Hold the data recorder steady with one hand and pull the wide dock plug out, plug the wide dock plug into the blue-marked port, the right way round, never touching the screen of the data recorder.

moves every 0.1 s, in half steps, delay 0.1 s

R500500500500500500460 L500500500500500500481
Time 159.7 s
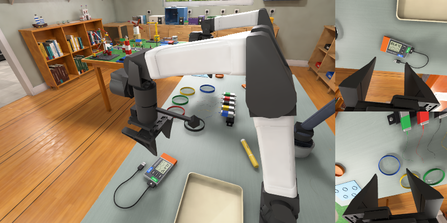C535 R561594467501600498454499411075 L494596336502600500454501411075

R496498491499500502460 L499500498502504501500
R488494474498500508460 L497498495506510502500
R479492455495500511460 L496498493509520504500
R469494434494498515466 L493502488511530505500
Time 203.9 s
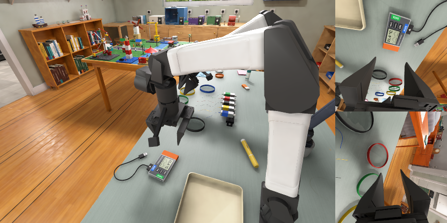C535 R514594422429561465446421473068 L498599343513598513408508539074

hold
hold
hold
hold
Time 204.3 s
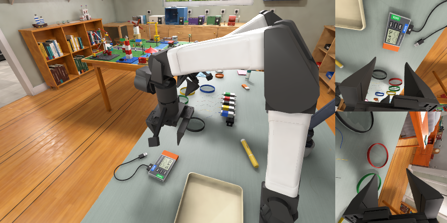C535 R514594422429561465446420473075 L498599343513598513408508539074

hold
hold
hold
hold
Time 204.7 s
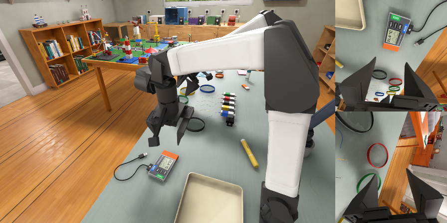C535 R514594422429561465446420473075 L498599343513598513408508539074

hold
hold
hold
hold
hold
hold
hold
hold
hold
hold
hold
hold
hold
hold
L492480498
done
